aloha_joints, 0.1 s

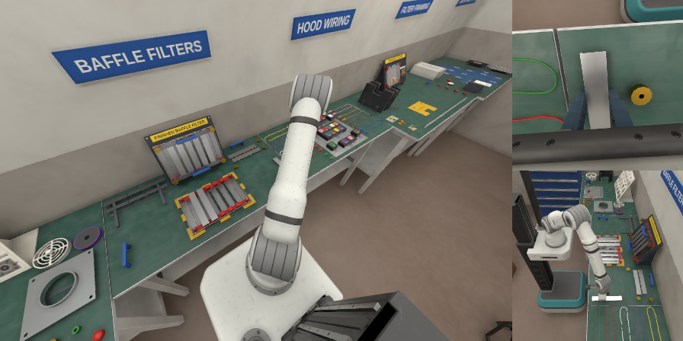R joints 50 48 106 1 27 -52, 394 -398 16, 0 1 -100, -2 100 1, 30. Torso joints 543. Base. Camera -13 107 769, 53 -36 -77, -56 -83 0
[0.875, 0.834, 1.843, 0.009, 0.472, -0.906, 0.27, 0.543, 0.000, 0.000, 0.000]

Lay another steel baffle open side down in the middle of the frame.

[0.875, 0.812, 1.849, 0.008, 0.486, -0.905, 0.22, 0.543, 0.000, 0.000, 0.000]
